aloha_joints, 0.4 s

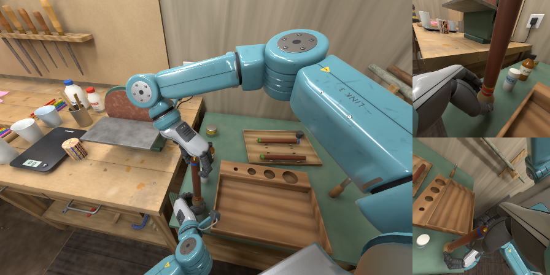R joints 107 13 -107 85 124 -107 -142, 396 -106 234, 0 0 -100, -85 -53 0, 36, tips 15 21 125, 21 72 125, 4 72 126. L joints 22 4 -76 95 -38 -75 136, 395 -98 29, 45 -60 -67, -80 -60 0, 33, tips 15 -20 124, 21 -68 126, 4 -69 125. Torso joints 339. Base. Head -22 44. Camera 133 -31 599, 67 -27 -69, -38 -93 0
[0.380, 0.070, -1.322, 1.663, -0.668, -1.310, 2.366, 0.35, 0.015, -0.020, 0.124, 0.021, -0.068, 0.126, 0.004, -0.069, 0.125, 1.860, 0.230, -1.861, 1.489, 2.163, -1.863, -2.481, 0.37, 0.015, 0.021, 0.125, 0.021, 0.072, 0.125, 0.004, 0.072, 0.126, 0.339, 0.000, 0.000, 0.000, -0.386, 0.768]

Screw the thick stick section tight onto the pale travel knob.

[0.379, 0.069, -1.323, 1.655, -0.668, -1.308, 2.367, 0.19, 0.016, -0.049, 0.116, 0.020, -0.048, 0.119, 0.004, -0.058, 0.121, 1.857, 0.234, -1.860, 1.479, 2.166, -1.865, -2.476, 0.27, 0.015, 0.027, 0.125, 0.021, 0.067, 0.125, 0.004, 0.066, 0.126, 0.339, 0.000, 0.000, 0.000, -0.386, 0.768]
